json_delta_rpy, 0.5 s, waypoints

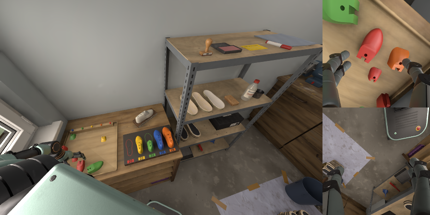R 181 -279 938, 1 -10 -99, 15 98 -10, 126, tips 0 -75 146, 12 74 147, -12 74 147. L 168 663 877, 0 0 -100, -91 42 0, 105, tips 0 62 146, 12 -60 147, -12 -59 147. Base. Camera 126 30 1680, 65 24 -72, 35 -94 0

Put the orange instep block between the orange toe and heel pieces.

{"right": {"position": {"x": 0.2, "y": -0.1, "z": -0.1}, "rotation": {"roll": 0.0, "pitch": 0.1, "yaw": 0.0}, "index": {"index_x": 0.0, "index_y": -0.1, "index_z": 0.0}, "middle": {"middle_x": 0.0, "middle_y": -0.1, "middle_z": 0.0}}, "left": {"position": {"x": -8.9, "y": 9.5, "z": 1.9}, "rotation": {"roll": -0.2, "pitch": -0.3, "yaw": 45.0}, "grip": 0.56, "thumb": {"thumb_x": 0.0, "thumb_y": -13.3, "thumb_z": -0.1}, "index": {"index_x": 0.0, "index_y": 21.4, "index_z": 0.0}, "middle": {"middle_x": 0.0, "middle_y": 23.1, "middle_z": 0.0}}}
